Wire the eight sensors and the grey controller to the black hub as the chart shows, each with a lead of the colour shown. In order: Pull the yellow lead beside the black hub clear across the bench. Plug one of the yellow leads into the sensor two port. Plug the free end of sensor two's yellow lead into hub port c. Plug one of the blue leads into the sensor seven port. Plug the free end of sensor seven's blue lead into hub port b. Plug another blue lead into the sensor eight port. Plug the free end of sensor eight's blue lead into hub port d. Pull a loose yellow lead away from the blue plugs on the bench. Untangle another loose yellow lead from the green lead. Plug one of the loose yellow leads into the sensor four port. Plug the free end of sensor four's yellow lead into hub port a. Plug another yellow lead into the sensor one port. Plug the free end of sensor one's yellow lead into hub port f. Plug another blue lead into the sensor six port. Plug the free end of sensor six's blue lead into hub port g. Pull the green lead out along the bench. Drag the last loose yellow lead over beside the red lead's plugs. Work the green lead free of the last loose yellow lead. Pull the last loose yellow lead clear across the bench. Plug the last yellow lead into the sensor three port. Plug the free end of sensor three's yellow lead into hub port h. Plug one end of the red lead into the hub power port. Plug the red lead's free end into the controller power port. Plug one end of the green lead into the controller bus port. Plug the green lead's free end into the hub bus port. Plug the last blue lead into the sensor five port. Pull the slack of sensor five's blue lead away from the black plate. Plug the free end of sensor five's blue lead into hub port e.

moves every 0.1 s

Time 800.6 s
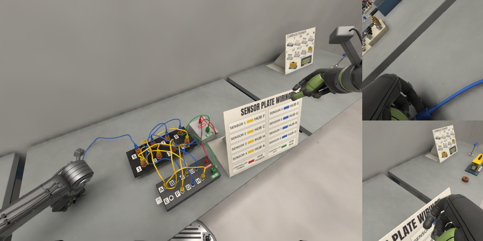C548 R588568343464588530565501576013t518527606i518567608m506543575r490540566l479539559e621579265 L393654287500600500593500536002t518466606i519443608m506455562r490457556l478458551e375593235 E500548

L499499500t500497499i500503499
Lt500501500i500499500
Lt500503500i500497500
L500500499t500505500i500496500
Lt499509500i499490499m500501505r500500503l501502503
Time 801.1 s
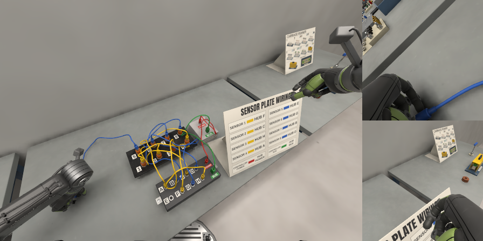C548 R588568343464588530565501576013t518527606i518567608m506543575r490540566l479539559e621579265 L393654288500600499593500537008t518471607i518439608m506455563r490457556l478458551e376593235 E500548

Lt500505500i499490499m500501506r500501504l500501503
Lt500501500m500499507r500502507l501502506
Li500499501m500500506r500501504l500501503
Li500502501m500500505r500500503
Lm500501504r500500502l500500502
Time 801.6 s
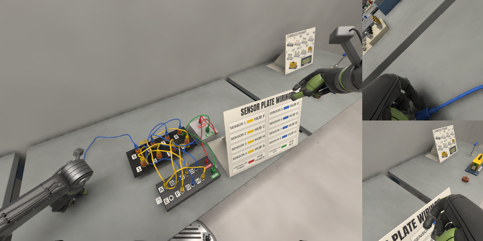C548 R588568343464588530565501576013t518527606i518567608m506543575r490540566l479539559e621579265 L393654287501600499593500537014t518474607i518432608m506456573r490459563l478460556e375593235 E500548

L501495501500501500500t500497499i500501499r500501503l501501503e496493505
L503482504500503500500t499500500i500501500r500500502l501500502e488479515
L506472509501505500500r500500502l500500502e484469523
L511470515501509500500r500500501l500500501e487470529
L514470519501512499500e491472530
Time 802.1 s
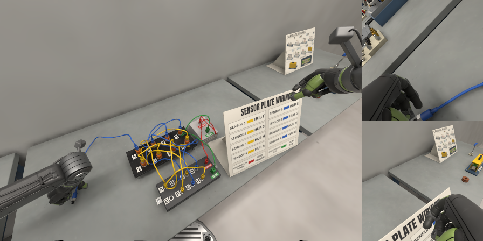C548 R588568343464588530565500576013t518527606i518567608m506543575r490540566l479539559e622579265 L397643293500600501597500526013t517473607i518433608m506457574r490460566l478461559e370582244 E500548

L515471520501513499500e494473530
L516472520501513499500e497476529
L516473521501513500500e500479528
L517472523501514500500e501480527
L518470525501515499500e504480527
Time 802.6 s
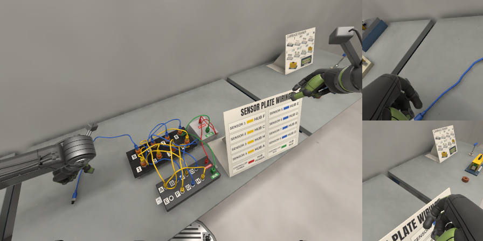C548 R588568343464588530565500576013t518527606i518567608m506543575r490540566l479539559e621579265 L406628305501600502600499500013t517474607i518433608m506457574r490460566l478461560e369570260 E500548

L520468526501516499500e504480526
L521465528502518499500e507481525
L521466528502519499500e508485522
L520469526502518499500
L518474524502518499500
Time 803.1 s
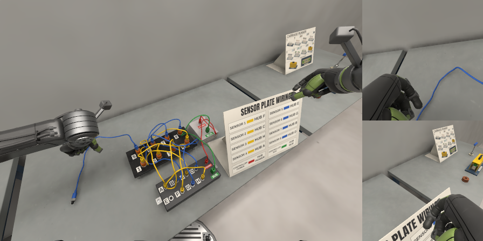C548 R588568343464588530565501576013t518527606i518567608m506543575r490540566l479539559e621579265 L417610320503600504594498467013t517474607i518433608m506457574r490460566l478461560e372561272 E500548

L516478521502518498500
L512484517502518498500
L510489514501518498500
L508494511501518497500
L506498509501518497500
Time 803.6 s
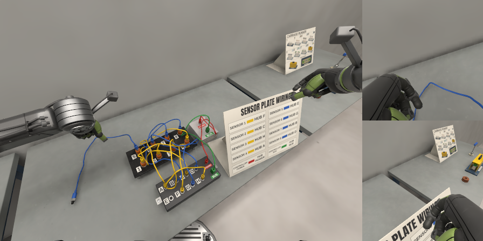C548 R588568343464588530565501576013t518527606i518567608m506543575r490540566l479539559e621579265 L424604328509600504577496437013t517474607i518433608m506457574r490460566l478461560e372559273 E500548

L505499508501518497500
L506499508501518497500
L506499508502518497500
L506499508501518497500
L505499508501517497500
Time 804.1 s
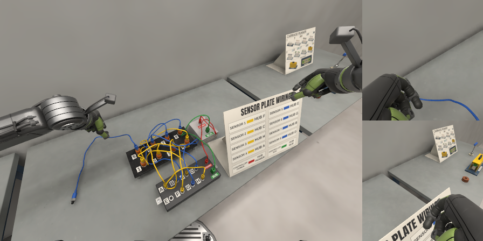C548 R588568343464588530565501576013t518527606i518567608m506543575r490540566l479539559e621579265 L427604333514599501551494414013t517474607i518433608m506457574r490460566l478461560e370558267 E500548

L506499508501517496500
L506500507500518496500
L506500507500518496500e497496493
L506499508500518496500e498496496
L506499508500517496500
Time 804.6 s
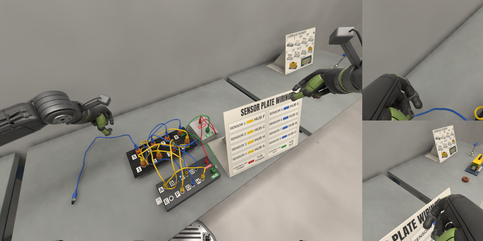C548 R588568343464588530565500576013t518527606i518567608m506543575r490540566l479539559e622579265 L431604338520598495518491402013t517474607i518433608m506457574r490460566l478461560e368556264 E500548

L507500507499517495500
L507498507499518495500
L507499507500518496500
L507499507500517496500
L506499507499517495500
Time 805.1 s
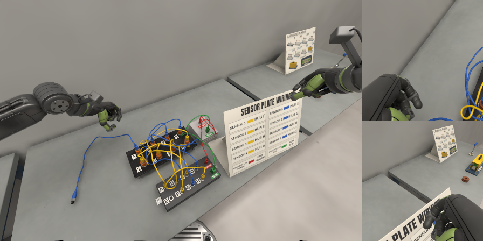C548 R588568343464588530565501576013t518527606i518567608m506543575r490540566l479539559e622579265 L435604342525596485485489402013t517474607i518433608m506457574r490460566l478461560e369557266 E500548

L505499507499518495500
L503500505499518496500
L500499504500518496500
L496499501500518495500
L493499499499518495500
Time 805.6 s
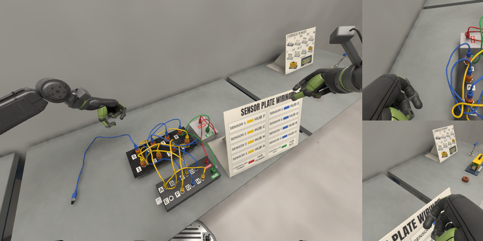C548 R588568343464588530565501576013t518527606i518567608m506543575r490540566l479539559e621579265 L435604344526593475452490413013t517474607i518433608m506457574r490460566l478461560e371559270 E500548

L490500497499518496500
L487500496499517496500
L485499495499517496500e503501506
L485499495499518496500e504499508
L485499495500518496500e505502509
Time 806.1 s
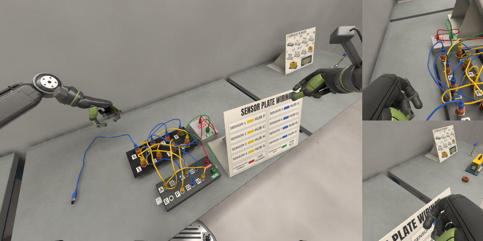C548 R588568343464588530565501576013t518527606i518567608m506543575r490540566l479539559e622579265 L428604342523591465425494434013t517474607i518433608m506457574r490460566l478461560e373560273 E500548

L485499495500518496500
L489499496499513497500
L495499497499506498500
hold
hold
hold
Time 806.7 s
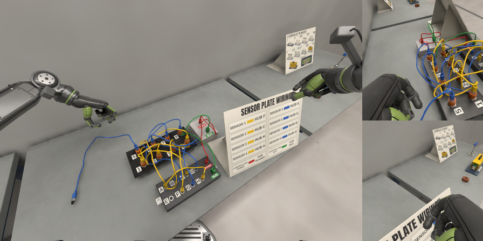C548 R588568343464588530565500576013t518527606i518567608m506543575r490540566l479539559e622579264 L424604341521589461416497446013t517474607i518433608m506457574r490460566l478461560e375562276 E500548

hold
L494499497500507499500
L488499496500514497500
L488499496499514496500
L492499496499511497500
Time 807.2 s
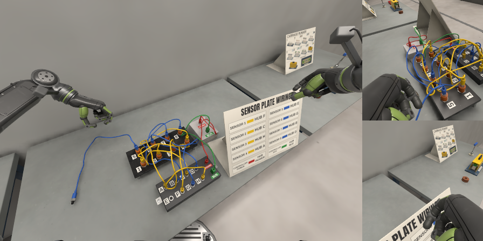C548 R588568343464588530565501576013t518527606i518567608m506543575r490540566l479539559e622579264 L420604339518588457408500462013t517474607i518433608m506457574r490460566l478461560e377563279 E500548

L496499497
hold
hold
L499499499
hold
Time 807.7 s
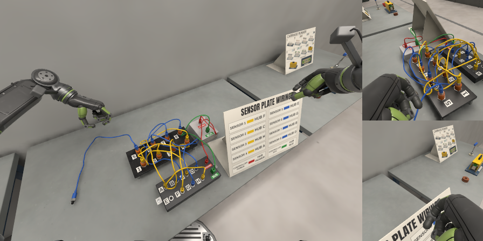C548 R588568343464588530565500576013t518527606i518567608m506543575r490540566l479539559e622579264 L419604339517588456407500464013t517474607i518433608m506457574r490460566l478461560e378563280 E500548

B494504500
B483511500
B471518501
B461525501
B454530502
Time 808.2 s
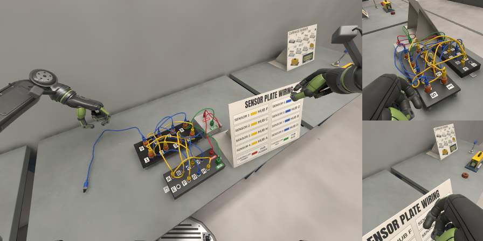C548 R588568342464588530565501576013t518527606i518567608m506543575r490540566l479539559e623578265 L418604338517588456407500464013t517474607i518433608m506457574r490460566l478461560e378563281 E500548

B450532501
B450532501
B452530501
B458527502
B466522501
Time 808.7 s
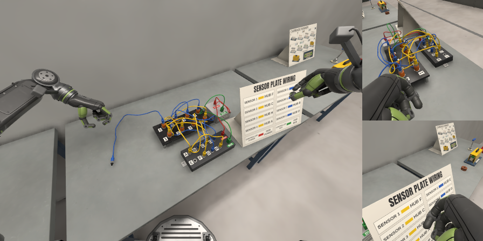C548 R588568344464588530565500576013t518527606i518567608m506543575r490540566l479539559e623579268 L419604339517588456407501464013t517474607i518433608m506457574r490460566l478461560e380563284 E500548

L502499501 B476516501
B487508500
hold
hold
hold
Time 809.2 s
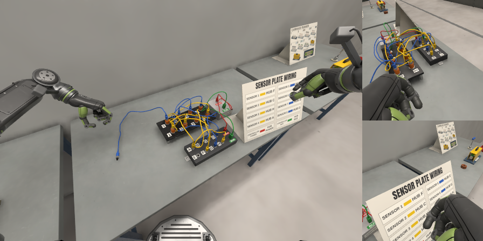C548 R589569343464588530565501576013t518527606i518567608m506543575r490540566l479539559e621579264 L419604339517588456407500464013t517474607i518433608m506457574r490460566l478461560e377563280 E500548

hold
hold
hold
hold
hold
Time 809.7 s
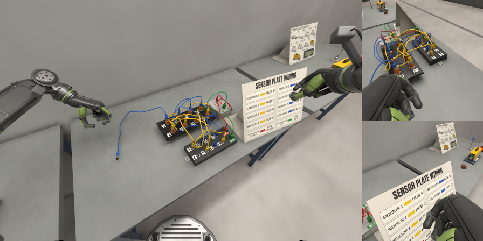C548 R588568343464588530565500576013t518527606i518567608m506543575r490540566l479539559e622579265 L419604339517588456407500464013t517474607i518433608m506457574r490460566l478461560e378563280 E500548

L501502500
L500513499
L499527499
L498539499
L498547500
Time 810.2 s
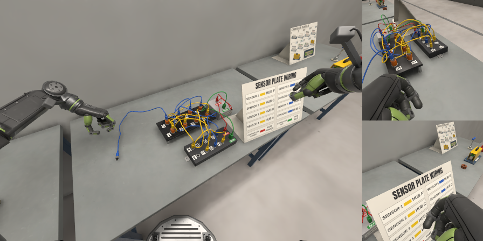C548 R588568343464588530565500576013t518527606i518567608m506543575r490540566l479539559e622579265 L418618339517588456407500464013t517474607i518433608m506457574r490460566l478461560e379567281 E500548

L499550500500501500500
L499549500e512517508
L499539499
L499527499501500501500
L500514499
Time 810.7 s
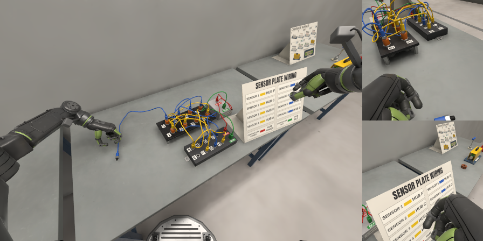C548 R588568343464588530565501576013t518527606i518567608m506543575r490540566l479539559e622579264 L418639339517588456406500465013t517474607i518433608m506457574r490460566l478461560e384576284 E500548

hold
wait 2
L500499499
L501501498500501500500
L505511491500506500500
L508521485500510500500
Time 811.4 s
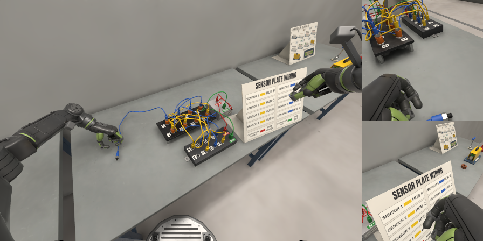C548 R588568343464588530565501576013t518527606i518567608m506543575r490540566l479539559e622579264 L419643337514588455404500471013t517474607i518433608m506457574r490460566l478461560e385578284 E500548

L508521485500508500500
L505514489500504500500
L502507494500502500500
hold
hold
hold
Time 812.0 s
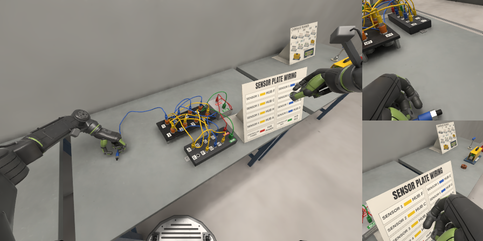C548 R588568343464588530565501576013t518527606i518567608m506543575r490540566l479539559e622579264 L421649334511588454403500477013t517474607i518433608m506457574r490460566l478461560e386581284 E500548

L500500500
L500502500
L500503499
L500504499
L500504499
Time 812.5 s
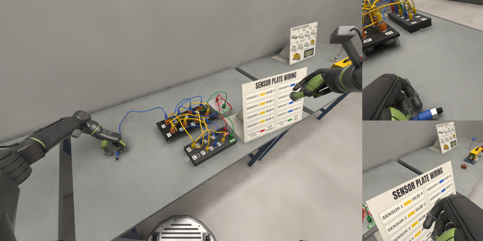C548 R588568343464588530565501576013t518527606i518567608m506543575r490540566l479539559e622579264 L421651334511588454403500477013t517474607i518433608m506457574r490460566l478461560e387582284 E500548

L500504499
L500504499
L500505499
L500505499
L500504499
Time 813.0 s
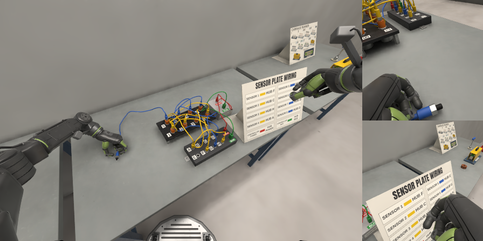C548 R588568343464588530565500576013t518527606i518567608m506543575r490540566l479539559e621579265 L421653334511588454403500476013t518474606i518434607m506457574r490460566l478461560e389583285 E500548

L500499499i500499500
Lt499499500
hold
hold
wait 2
Lt500495500i500505500
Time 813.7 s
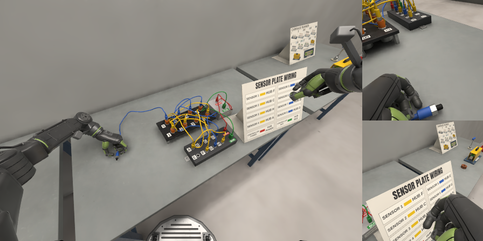C548 R588568343464588530565501576013t518527606i518567608m506543575r490540566l479539559e622579265 L421653334511588454403500476013t517473606i518433608m506457574r490460566l478461560e389583285 E500548

hold
Li500505500
Li500505500
Li500505500
L500500499t500498500i500505500
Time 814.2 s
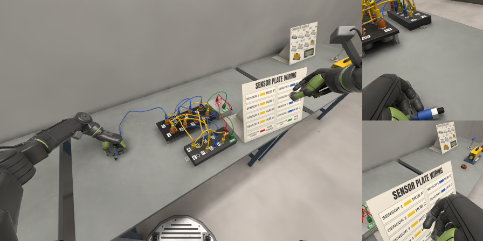C548 R588568343464588530565501576013t518527606i518567608m506543575r490540566l479539559e621579264 L421653334511588454403500476004t517468606i518440608m506457574r490460566l478461560e389583285 E500548

Lt500497500i500501500
Lt500499499i500502499
Lt501497498i501504498m500500498r500500498l500500499
Lt501495497i501507497m500500497r500500497l501500497
Lt501495498i501506498m500500497r500500497
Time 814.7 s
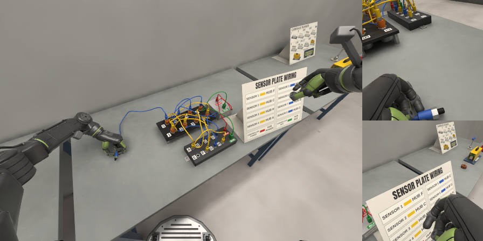C548 R588568343464588530565501576013t518527606i518567608m506543575r490540566l479539559e621579264 L421653334511588454403500476002t518467606i518442607m507457572r490460564l479461558e389583285 E500548

Lt500497499i500504499m500500497r500500497l501499497
Lt500498499m500500497r500500497
Lt500497499m500500497r500500497l500500498
Lt500496498i501504498m500500497r500500497l500500498
Li501505498m500500497l500500498
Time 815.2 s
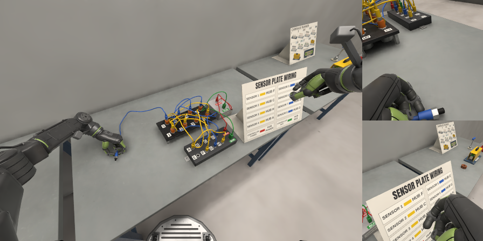C548 R588568343464588530565501576013t518527606i518567608m506543575r490540566l479539559e621579264 L421653334511588454403500476002t518466606i518442608m507456568r490460560l479460554e389583285 E500548

Lt500495497i501506497m500500497r500499497l500499498
L500495498t500494497i501507497m500500497
L500482498t501490495i502510494m500499498l500499499
L500467500501499500500t501493497i502508496m500499498r499499499l500499499
L500456500t501494497i501507496l500499499
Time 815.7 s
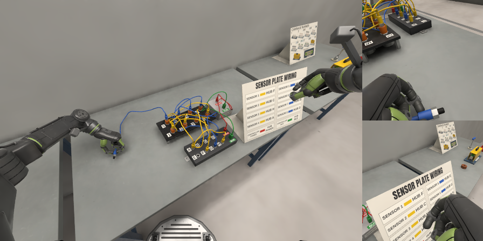C548 R588568343464588530565501576013t518527606i518567608m506543575r490540566l479539559e622579264 L421646334511588455403500476002t518466606i519443608m507456564r490459557l478459552e385580283 E500548

L502450499500498500500i501506497m500499499r500499499
L504449499500495501500t501493497i501507497r500499499
L505449499500492501500t500494497e485478490
L507449499500491501500i501507496e486477488
L508450499500489502500e488479489
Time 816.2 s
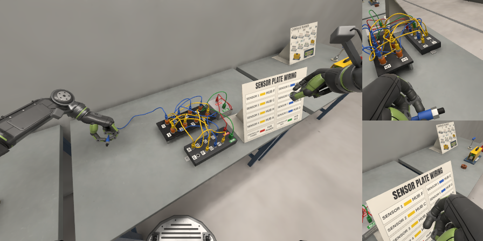C548 R588568343464588530565501576013t518527606i518567608m506543575r490540566l479539559e622579264 L423619334514589457406498466002t518466606i518443608m507455563r490457556l478458551e377568277 E500548

L509450499501487503500t501494497
L511454498501486503500
L512463498501484503500
L512475498501483503500
L512485499501483503500
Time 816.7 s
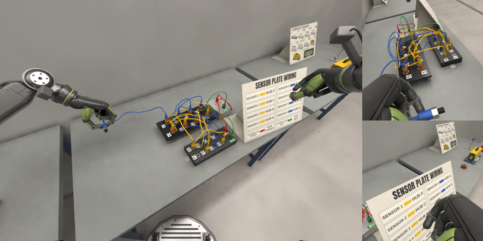C548 R588568343464588530565501576013t518527606i518567608m506543575r490540566l479539559e622579265 L429598334519591463419493441002t518466606i518443608m507455563r490457556l478458551e371560270 E500548

L513489499501483503500
L513486498501483504500
L513481498501483504500
L513475498501483503500t500493497
L513470498501483503500t501491496i502508496
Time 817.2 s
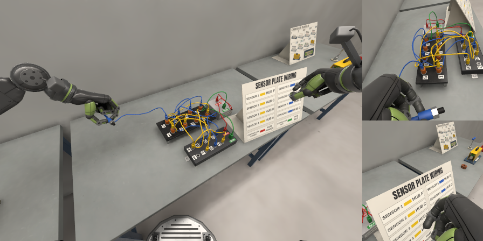C548 R588568343464588530565501576013t518527606i518567608m506543575r490540566l479539559e622579265 L436589333524593472443490419002t518466606i518443608m507455563r490457556l478458551e369556266 E500548

L513467498501483504500t501490495i502510495
L514466498501483504500t501488494i502511494e503487509
L514465499501483504500t502487493i502513493e505486513
L512467498501484504500t502485492i503514492e507486514
L510474498501487503500
